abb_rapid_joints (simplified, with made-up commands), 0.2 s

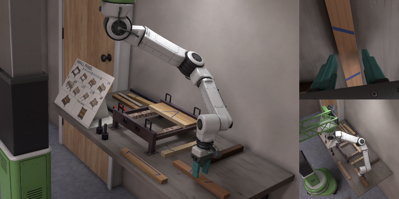R joints 27 68 114 75 -73 -62 159, 489 -441 40, 0 0 -100, -100 0 0, 47. Torso joints 599. Base. Camera -549 -1309 842, 60 72 -35, 78 -61 8
MoveAbsJ [27.1,68.1,114.3,74.6,-72.9,-62.3,159.0], v10, fine, tool0;
g_MoveTo 47.1;
Set_torso [599.5];
Set_base [0.0,0.0,0.0];

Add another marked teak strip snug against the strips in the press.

MoveAbsJ [27.5,66.4,114.6,72.4,-72.1,-61.2,160.0], v80, fine, tool0;
Set_base [-0.1,-0.1,0.0];
